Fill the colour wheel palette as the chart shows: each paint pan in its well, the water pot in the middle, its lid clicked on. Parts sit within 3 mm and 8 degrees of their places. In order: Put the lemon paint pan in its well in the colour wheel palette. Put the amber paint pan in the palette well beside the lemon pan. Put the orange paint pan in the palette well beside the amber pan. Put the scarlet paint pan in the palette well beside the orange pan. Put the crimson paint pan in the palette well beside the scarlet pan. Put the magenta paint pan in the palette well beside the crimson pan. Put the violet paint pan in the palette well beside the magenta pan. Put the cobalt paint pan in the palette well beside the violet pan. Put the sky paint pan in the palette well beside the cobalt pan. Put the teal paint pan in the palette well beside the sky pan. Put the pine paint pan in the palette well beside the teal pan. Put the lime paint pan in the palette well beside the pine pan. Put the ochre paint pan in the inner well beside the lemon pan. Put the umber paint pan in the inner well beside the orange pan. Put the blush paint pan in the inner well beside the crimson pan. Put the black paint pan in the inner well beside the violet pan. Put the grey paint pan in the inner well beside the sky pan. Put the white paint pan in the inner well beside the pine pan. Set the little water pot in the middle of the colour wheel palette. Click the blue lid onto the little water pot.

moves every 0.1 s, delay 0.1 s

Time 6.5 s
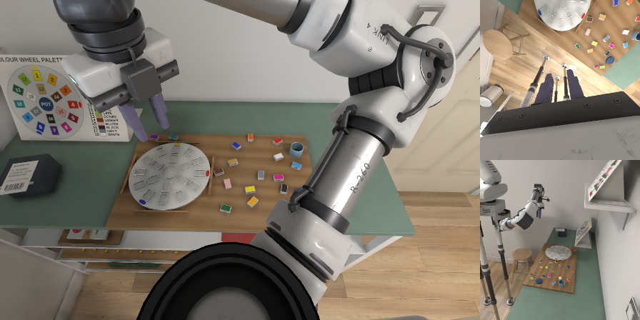C553 R468565314500600500570500572027e552542312 E493553

R550500528501488499500e535493454
R548500532500488499500e527497462
R545503533500489500500e520499469
R539517531501489500500e517504474
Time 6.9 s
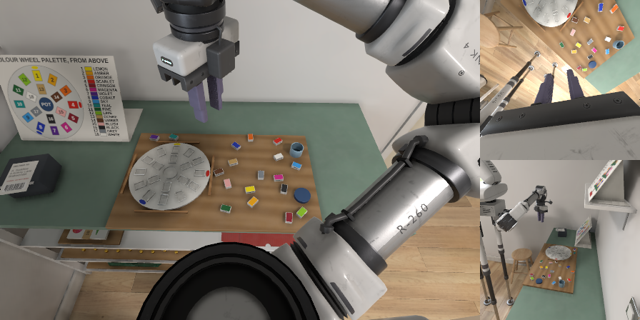C553 R488565325500600500558500582027e567541294 E493553

R533532526501489500500e516510479
R524545518500488499500e514519488
R517552513500488499500e512516489
R511556509501488500500e511520492
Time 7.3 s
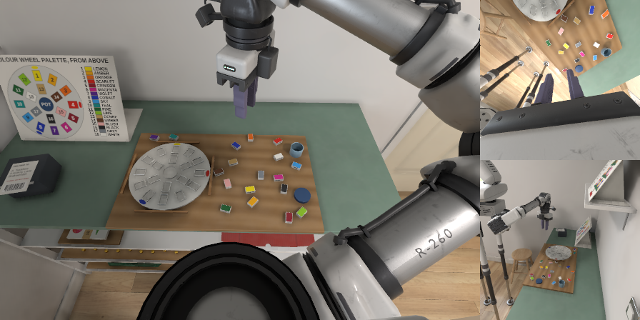C553 R502576336500600500544500590027e573545286 E493553

R509556507501489500500e511525495
R506557505500489500500e510532500
R505557504500489500500e508533501
R504557503500489500500e507534501
